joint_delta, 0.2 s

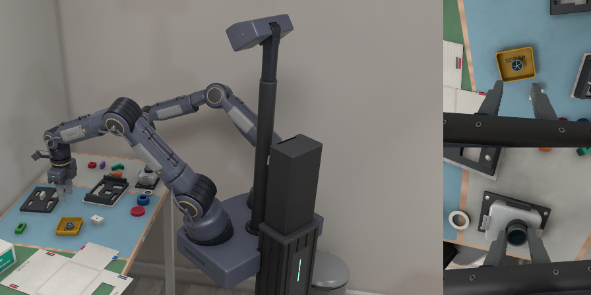R joints -24 66 5 56 -24 69 -23, 574 52 73, 0 0 -100, 87 -49 0, 29. L joints 24 26 -3 81 -18 64 15, 463 461 144, 0 0 -100, 58 -82 0, 40. Torso joints 489. Base. Camera -995 1023 1089, 67 -59 -45, -65 -76 3

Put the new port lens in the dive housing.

R502506499502499492501489 L500501500499500501500500 B500500500
